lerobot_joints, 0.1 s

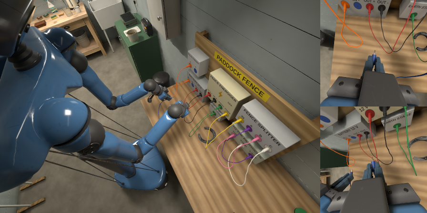R joints -10 4 119 18 -87 13, 531 -63 224, 48 41 -77, 14 -91 -39, 11. L joints -23 -1 121 -10 -94 14, 484 88 186, 47 0 -88, -9 -99 -5, 11. Torso joints 803. Base. Camera 281 -507 1024, 11 55 -83, 90 -41 -15
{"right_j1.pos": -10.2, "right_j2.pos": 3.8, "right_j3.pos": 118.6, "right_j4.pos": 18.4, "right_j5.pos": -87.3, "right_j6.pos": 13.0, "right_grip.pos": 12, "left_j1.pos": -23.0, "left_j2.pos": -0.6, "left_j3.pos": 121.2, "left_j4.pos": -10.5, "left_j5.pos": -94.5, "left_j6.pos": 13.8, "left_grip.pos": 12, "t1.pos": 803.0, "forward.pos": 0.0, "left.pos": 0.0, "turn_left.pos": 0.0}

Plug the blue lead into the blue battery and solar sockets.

{"right_j1.pos": -12.1, "right_j2.pos": 8.3, "right_j3.pos": 112.4, "right_j4.pos": 11.9, "right_j5.pos": -84.2, "right_j6.pos": 14.7, "right_grip.pos": 0, "left_j1.pos": -27.7, "left_j2.pos": 2.6, "left_j3.pos": 112.8, "left_j4.pos": -25.0, "left_j5.pos": -93.4, "left_j6.pos": 15.6, "left_grip.pos": 0, "t1.pos": 803.0, "forward.pos": 0.0, "left.pos": -0.1, "turn_left.pos": 0.0}
